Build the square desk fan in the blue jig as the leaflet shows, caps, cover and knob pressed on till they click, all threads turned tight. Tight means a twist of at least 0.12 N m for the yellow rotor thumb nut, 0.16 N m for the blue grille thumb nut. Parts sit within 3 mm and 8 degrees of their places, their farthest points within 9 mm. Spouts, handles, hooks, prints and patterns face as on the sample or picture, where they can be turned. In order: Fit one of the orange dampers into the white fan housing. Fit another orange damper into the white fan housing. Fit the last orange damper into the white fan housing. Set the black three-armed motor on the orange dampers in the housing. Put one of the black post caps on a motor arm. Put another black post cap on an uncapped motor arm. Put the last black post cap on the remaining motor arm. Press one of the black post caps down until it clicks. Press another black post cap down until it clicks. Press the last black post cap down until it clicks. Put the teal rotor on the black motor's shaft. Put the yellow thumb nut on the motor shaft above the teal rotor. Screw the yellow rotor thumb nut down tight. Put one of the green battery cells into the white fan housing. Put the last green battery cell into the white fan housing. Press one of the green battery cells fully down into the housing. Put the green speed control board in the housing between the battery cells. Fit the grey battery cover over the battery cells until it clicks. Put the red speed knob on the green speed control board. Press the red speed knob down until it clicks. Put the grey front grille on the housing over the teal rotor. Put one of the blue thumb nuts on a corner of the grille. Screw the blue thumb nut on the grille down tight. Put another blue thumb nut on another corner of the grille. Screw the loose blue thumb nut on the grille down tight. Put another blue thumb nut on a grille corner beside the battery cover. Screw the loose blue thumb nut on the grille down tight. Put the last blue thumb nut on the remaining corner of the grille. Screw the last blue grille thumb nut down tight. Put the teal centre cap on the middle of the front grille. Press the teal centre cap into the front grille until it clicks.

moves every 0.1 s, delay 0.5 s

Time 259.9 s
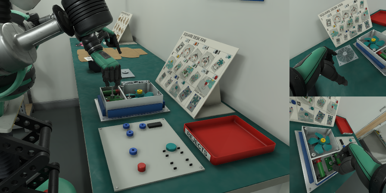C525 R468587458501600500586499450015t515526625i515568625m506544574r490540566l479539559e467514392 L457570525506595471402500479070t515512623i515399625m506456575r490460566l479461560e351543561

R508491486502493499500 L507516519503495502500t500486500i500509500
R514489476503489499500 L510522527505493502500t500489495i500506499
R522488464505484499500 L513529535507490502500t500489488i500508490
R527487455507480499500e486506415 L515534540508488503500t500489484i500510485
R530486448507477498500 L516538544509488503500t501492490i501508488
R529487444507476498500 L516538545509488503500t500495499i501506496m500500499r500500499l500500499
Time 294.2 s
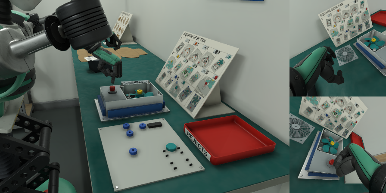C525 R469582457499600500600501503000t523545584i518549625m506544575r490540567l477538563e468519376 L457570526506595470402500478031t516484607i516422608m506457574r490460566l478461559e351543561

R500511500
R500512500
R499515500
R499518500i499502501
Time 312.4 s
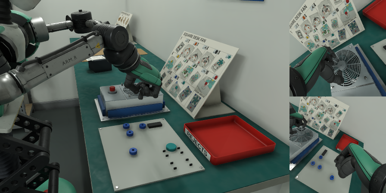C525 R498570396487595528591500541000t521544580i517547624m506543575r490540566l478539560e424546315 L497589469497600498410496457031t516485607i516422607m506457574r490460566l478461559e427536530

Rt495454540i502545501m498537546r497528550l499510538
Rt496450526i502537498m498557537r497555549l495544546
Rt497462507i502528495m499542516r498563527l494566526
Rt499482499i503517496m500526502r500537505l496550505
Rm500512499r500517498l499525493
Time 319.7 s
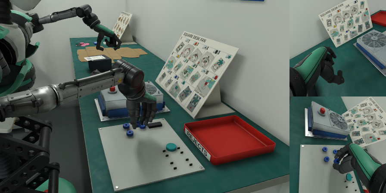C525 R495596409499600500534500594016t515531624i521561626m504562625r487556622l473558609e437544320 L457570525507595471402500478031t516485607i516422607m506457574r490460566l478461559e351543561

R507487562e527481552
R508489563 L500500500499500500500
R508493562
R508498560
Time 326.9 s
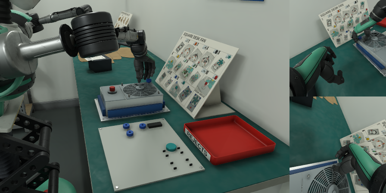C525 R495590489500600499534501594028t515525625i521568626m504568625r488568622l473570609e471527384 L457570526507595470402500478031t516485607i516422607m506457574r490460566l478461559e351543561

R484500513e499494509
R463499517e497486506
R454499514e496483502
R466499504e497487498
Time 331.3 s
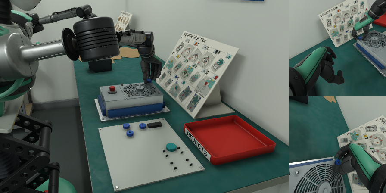C525 R499590489499600499534501594027t515525625i521568626m504568625r488568622l473570609e472527385 L457570526507595470402500478031t516485607i516422607m506457574r490460566l478461559e351543561

R528501497m499496499
R498500508e499496508
R473499515
R457499516
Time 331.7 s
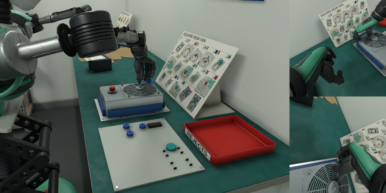C525 R499590486500600500533500594027t515525625i521568626m504568625r488572622l473570609e472527383 L457570526507595470402500478031t516485607i516422607m506457574r490460566l478461559e351543561

R457499510
R477500499
R502500489
R529500484e502508491
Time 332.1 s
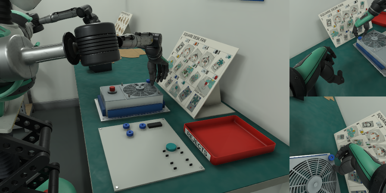C525 R510591485499600500534501594027t515525625i521568626m504568625r487568622l473570609e473531384 L457570525507595470402500478031t516485607i516422607m506457574r490460566l478461559e351543561

R544500484e503512496
R543501488
R528501496
R499500508
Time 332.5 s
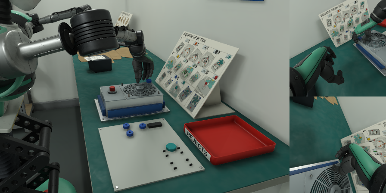C525 R495591489500600499534501594027t515525625i521568626m504567625r488568622l473570609e471526385 L457570526507595470402500478031t516485607i516422607m506457574r490460566l478461559e351543561

R473499516
R456499516e496484503
R457499510e495481501
R477499499
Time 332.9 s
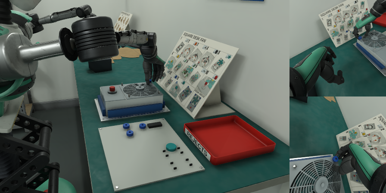C525 R508591484499600500533501594029t515525625i521570626m504568625r488568622l473570609e472530383 L457570526507595470402500478031t516485607i516422607m506457574r490460566l478461559e351543561

R502500490
R529501484
R544500483
R543501488
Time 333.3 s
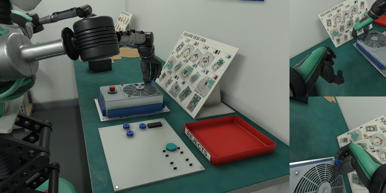C525 R501591488499600499534501594027t515525625i521568626m504568625r487568622l473570609e472528385 L457570526507595470402500478031t516485607i516422607m506457574r490460566l478461559e351543561

R528501497
R499500508
R473499516e497487507
R457499516
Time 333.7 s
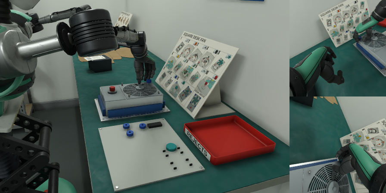C525 R499590486500600500533500594027t515525625i521568626m504568625r488572622l473570609e471527383 L457570526507595470402500478031t516485607i516422607m506457574r490460566l478461559e351543561

R457499510
R477499499
R502500489
R529500483
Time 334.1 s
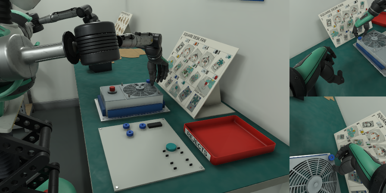C525 R510591485499600500534501594027t515525625i521568626m504568625r487568622l473570609e472531384 L457570525507595470402500478031t516485607i516422607m506457574r490460566l478461559e351543561

R544500484
R543501489e503513502
R528501497m500496499
R499500508
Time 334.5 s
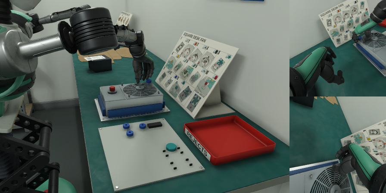C525 R495591488500600499534501594027t515525625i521568626m504568625r488568622l473570609e471526384 L457570526507595470402500478031t516485607i516422607m506457574r490460566l478461559e351543561

R472500515
R457499516
R457499510e495481500
R477499499
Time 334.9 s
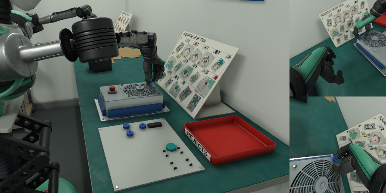C525 R510591484499600500533501594028t515525625i521569626m504568625r488568622l473570609e472530384 L457570526507595470402500478031t516485607i516422607m506457574r490460566l478461559e351543561

R502500490
R529500484m500501500
R544501483
R543501488
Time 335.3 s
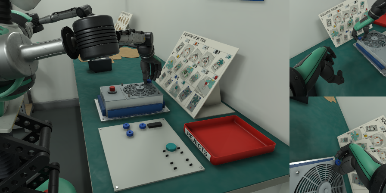C525 R501591488499600499534501594027t515525625i521568626m504567625r487568622l473570609e472528385 L457570526507595470402500478031t516485607i516422607m506457574r490460566l478461559e351543561

R528501496m500496499
R501500506
R480499511e498491505
R479499509e498490504
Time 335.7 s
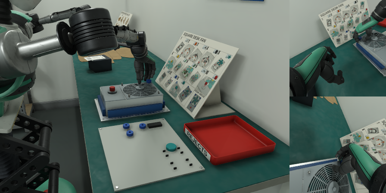C525 R501591486499600500533501594029t515525625i521568626m504571626r488570622l473570609e472528383 L457570526507595470402500478031t516485607i516422607m506457574r490460566l478461559e351543561

hold
hold
hold
hold
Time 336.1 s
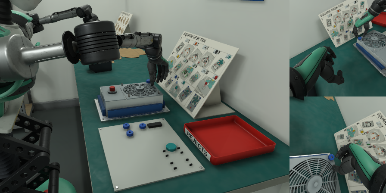C525 R509591485499600500534501594028t515525625i521568626m504568625r488568622l473570609e472530385 L457570525507595470402500478031t516485607i516422607m506457574r490460566l478461559e351543561

hold
R499495500
R500490499500501500500
R500488498500503500500
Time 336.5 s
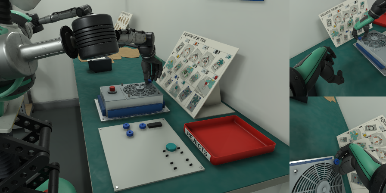C525 R505591487499600499534501594027t515525625i521568626m504568625r488568622l473570609e472528385 L457570526507595470402500478031t516485607i516422607m506457574r490460566l478461559e351543561

R500490498500505500500
hold
hold
hold
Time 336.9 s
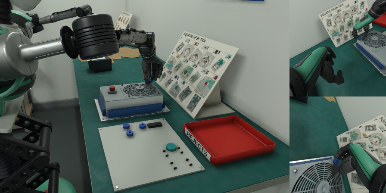C525 R505590487499600499534501594027t515525625i521568626m504568625r488568622l473570609e472528385 L457570526507595470402500478031t516485607i516422607m506457574r490460566l478461559e351543561

R501500499t500504500i500497500m500497500r500497500l500497500
R501501499t500506500i500494500m500495500r500495500l500492500
Rt500506500m500495500r500495500l500495500
Rt500505500i500494500m500495500r500495500l500495500
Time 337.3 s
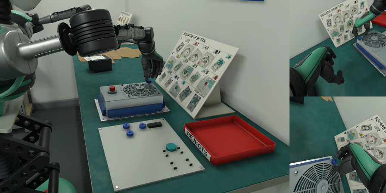C525 R505587486499600499538501592027t515525625i521568626m504568625r488568622l473570609e471526384 L457570526507595470402500478031t516485607i516422607m506457574r490460566l478461559e351543561

Rt500505500i500495500m500495500r500495500l500496500
R500500500t501506498i500496499m500499499r500496500
R500504500t502523491i500488495m500494497
R500509499t500505499i500496499m500499500
R499511499t501514495i500492498m500495499
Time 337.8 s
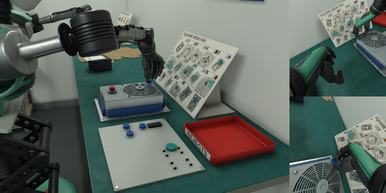C525 R505587486499600499538501592016t515531625i521563626m504563625r488563622l473564609e471526384 L457570526507595470402500478031t516485607i516422607m506457574r490460566l478461559e351543561

R499512498500503500500t501504499i500497500m500499501
R499513499499517500500t500492503i500505502m500502502e496486506
R498513499498532501500i500507503e491473515
R498513499498542501500t500491503i500509503e488469525
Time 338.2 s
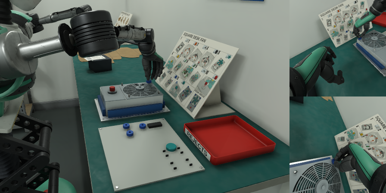C525 R505588486499600500538500592000t515544621i521554623m504557623r488559622l473560609e472527384 L457570526507595470402500478031t516485607i516422607m506457574r490460566l478461559e351543561

R498513500498546501500t501490503i500509503m500504502e487475531
R499513500499548501500t501489503i500510503e493493533
R499513500499549501500t502489503e501515532
R500513500499550501500t503488503i501510503m500503502e504525533
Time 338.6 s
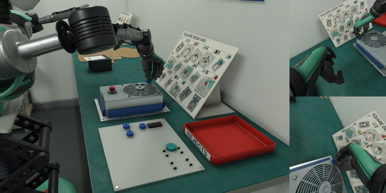C525 R505588486500600501557499582000t514543622i521553624m504556624r488559622l473560609e470521386 L457570525507595470402500478031t516485607i516422607m506457574r490460566l478461559e351543561

R501513500499550501500t501498500i501511503
R500513500499549501500t500503499i501513503
R499513500499548502500t499505499i501514504m499503503
R499513499499536502500i501515504e494525533
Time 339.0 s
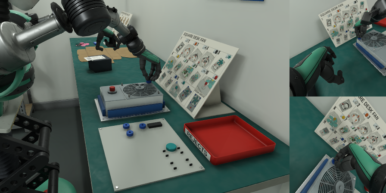C525 R505588486499600502592500538002t514538624i521554624m504558624r488559622l473560609e466514395 L456570525507595470402500478031t516485607i516422607m506457574r490460566l478461559e351543561

R498513499499518502500t500505499i500506502m499502502
Rt500501500m500499502
Ri500506502
Rt500497500i501509502m500502502r500501500l500502500
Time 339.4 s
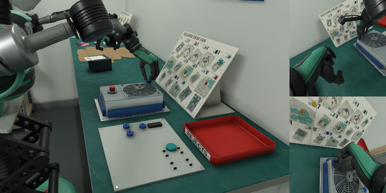C525 R506588487501600502596499472008t516533625i521554624m505558624r488559622l473560609e465521409 L457570525507595470402500478031t516485607i516422607m506457574r490460566l478461559e351543561

R497509499t499491500i501517502m499509502r500507500l500507500
R498503499t499488500i501520502m499512503r500508500l500508500
R499497498499500502500i500521502m499513503e502504498
R501492498t500497500i500507501m499512503e502503497
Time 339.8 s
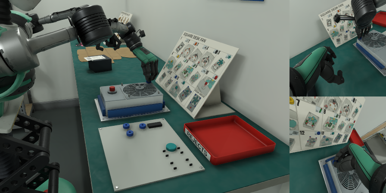C525 R506588487502600502587499450004t515537624i521554624m504558624r488559622l473560609e463526417 L457570525507595470402500478031t516485607i516422607m506457574r490460566l478461559e351543561

R502491498t500501500i500495500m500505501e502503497
R501494499i500492499m500497499e502504497
Ri500494499m501495499e501502498
hold
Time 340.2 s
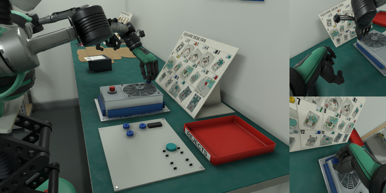C525 R505588487500600501587500450028t515526624i522573626m504566626r487566622l473568609e464527417 L457570526507595470402500478031t516485607i516422607m506457574r490460566l478461559e351543561

Rm500498499
hold
hold
R499502499500498500500
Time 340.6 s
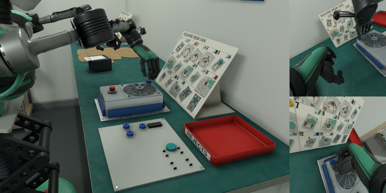C525 R506585487500600501587501450026t515527624i521567625m504568626r487567622l473569609e464528416 L457570525507595470402500478031t516485607i516422607m506457574r490460566l478461559e351543561

R499505500500494500500
R500505500500485500500
R500503500500477500500
R500500499500473500500
R499499499501472500500
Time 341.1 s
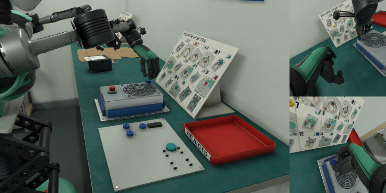C525 R506586487500600501587501451024t515527624i521566625m504566625r487567622l473569609e465528416 L457570526507595470402500478031t516485607i516422607m506457574r490460566l478461559e351543561

R499499499501472500500
R500500499500472500500e506497474
R500500499500472500500
R500500499500473500500
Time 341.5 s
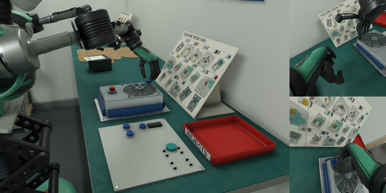C525 R506587487500600500596500472024t515527624i521566625m504566625r487567622l473569609e467528411 L457570526507595470402500478031t516485607i516422607m506457574r490460566l478461559e351543561

R499500499500477501500
R500500500500482500500
R500500500501490500500
hold
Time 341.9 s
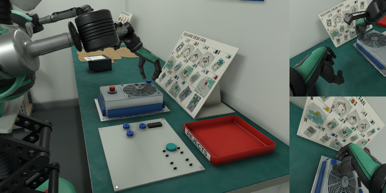C525 R505587486499600500599501516024t515527624i521566625m504566625r487567622l473569609e470526398 L457570526507595470402500478031t516485607i516422607m506457574r490460566l478461559e351543561

hold
R500499500500500500500
hold
hold
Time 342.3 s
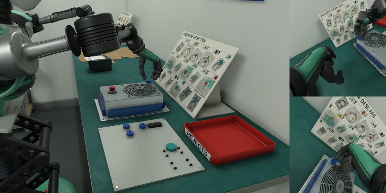C525 R505587486499600500591501541024t515527624i521566625m504566625r487567622l473569609e471528392 L457570525507595470402500478031t516485607i516422607m506457574r490460566l478461559e351543561

R499501501t500503500i500498500m500498500r500497500l500497500
R498501501t500505500i500496500m500496500r500495500l500495500
Ri500496500m500496500r500495500l500495500
R499501500t500505500i500496500m500495500r500495500l500495500
R499505499i500496500m500496500l500497500
R498509499t502514496i499493498m500497499
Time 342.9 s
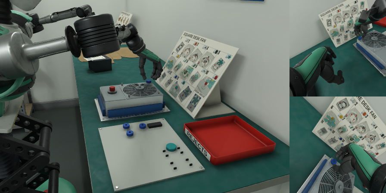C525 R505587486499600500591501542023t515528624i521566625m504566625r487566622l472568609e472528391 L457570525507595470402500478031t516485607i516422607m506457574r490460566l478461559e351543561

R499510499t500501500i500499500m500499500
R498512499499503501500t501510497i500495499m500498500r500498500l500498500
R498512500499517501500t502521491i499488496m501494499r500496500l500496500e498500516
R498512500499533502500t503526487i499486494m501493498e495498530
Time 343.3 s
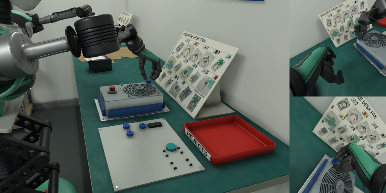C525 R505588486499600500591501542012t515533624i521561625m504560625r487560622l472562609e472529391 L457570526507595470402500478031t516485607i516422607m506457574r490460566l478461559e351543561

R498512500499543502500t504523489i499488495m500494498e493502539
R499512500499545502500t505516493i499491497m499500500e491506543
R500511499499546502500t506510496i499494498m500503501e488508544
R501511499499546502500t507505499i499496499m500504502e487519544
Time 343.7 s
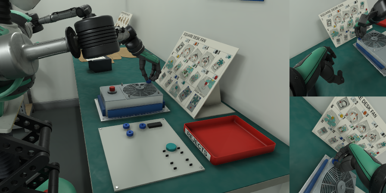C525 R505589487500600501592499539005t515539623i521558625m504559624r487558622l472560609e472529391 L457570525507595470402500478031t516485607i516422607m506457574r490460566l478461559e351543561

R500510498498546501500t506501500i499498500m500504503e486532543
R500510497498543501500t505500501i499499500e483533541
R499511497499528502500e487520527
R497511497499512502500t505501500
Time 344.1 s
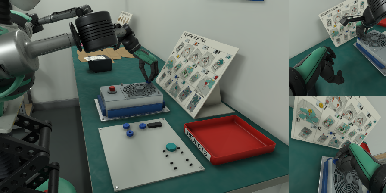C525 R505589488500600502597500475000t510542622i522558624m504554622r488555622l472557609e468529409 L457570526507595470402500478031t516485607i516422607m506457574r490460566l478461559e351543561

hold
R497511497
R497510497t506501500
R497505497t505497501i499502500m500505503r500503500l500503500
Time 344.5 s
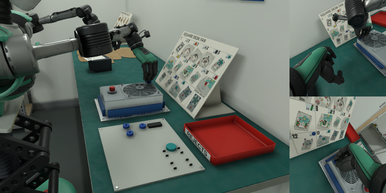C525 R506589488501600502572500430000t510541622i522556624m504555622r488555622l472557609e463537422 L457570526507595470402500478031t516485607i516422607m506457574r490460566l478461559e351543561

R498499496t505491502i499507501m500509503r500508500l500508500
R498493496500501501500t504487502i499509501m500511503r500511500l500508500
R499489496t501488502i499508501m500511503l500508500
R500490498i499505500l500505500
R500495500i499501500
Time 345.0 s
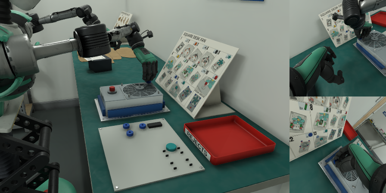C525 R506589488501600502569500428000t510541622i523556624m504555622r488555622l472557609e461538425 L457570526507595470402500478031t516485607i516422607m506457574r490460566l478461559e351543561

hold
R500499500
hold
hold
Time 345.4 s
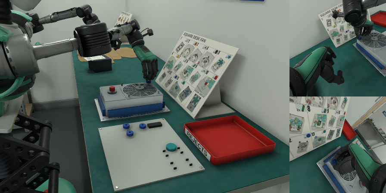C525 R506586487500600502568501427022t515529624i522566625m504566625r487566622l472567609e462537424 L457570525507595470402500478031t516485607i516422607m506457574r490460566l478461559e351543561

Rm500499500
hold
R500501500
Rt500501500
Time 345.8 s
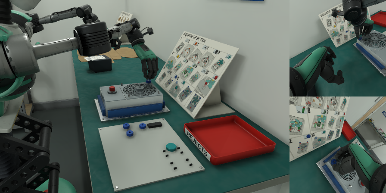C525 R506585487500600501568501427025t515527624i521566625m504567625r487567622l472569609e462536424 L457570526507595470402500478031t516485607i516422607m506457574r490460566l478461559e351543561

hold
R500501500
hold
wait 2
R500503500500497500500
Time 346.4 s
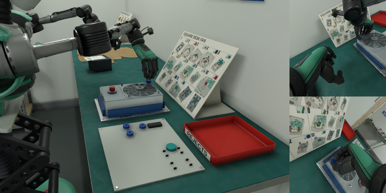C525 R506585487500600501568501427024t515527624i521566625m504566625r487567622l472569609e462536424 L457570526507595470402500478031t516485607i516422607m506457574r490460566l478461559e351543561

R499505500500493500500
R499505499500484500500
R500502499500476500500
R500500499500471500500
R500499499500470500500
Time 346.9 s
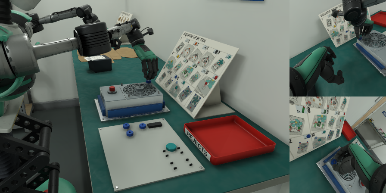C525 R506586487500600501568501427023t515528624i521566625m504566625r487567622l472569609e462536424 L457570526507595470402500478031t516485607i516422607m506457574r490460566l478461559e351543561

R499499499500470500500
R499499499500470500500
R500499499501470500500
R500499499501469500500
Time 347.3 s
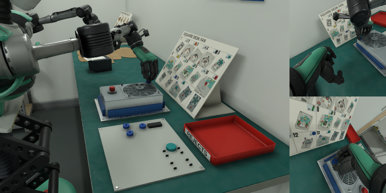C525 R505587487500600501585501447023t515528624i521566625m504566625r487567622l472569609e466535415 L457570526507595470402500478031t516485607i516422607m506457574r490460566l478461559e351543561

R499500499500469501500
R499500500500471500500
R500500500500475500500
R500500499500480500500
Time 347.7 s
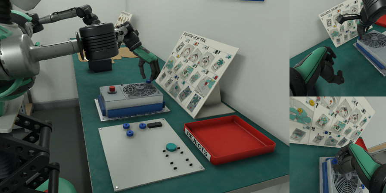C525 R505587487500600500598500482023t515528624i521566625m504566625r487567622l472569609e470535406 L457570526507595470402500478031t516485607i516422607m506457574r490460566l478461559e351543561

R500500499500489500500
hold
hold
hold
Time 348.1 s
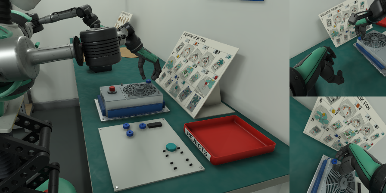C525 R505587487499600500596501529023t515528624i521566625m504566625r487567622l472569609e473536393 L457570526507595470402500478031t516485607i516422607m506457574r490460566l478461559e351543561

Rt500505500i500495500m500495500r500495500l500495500
R499501499
Rt500505500i500495500m500495500r500495500l500495500
R499501500t500505500i500495500m500496500r500495500l500495500
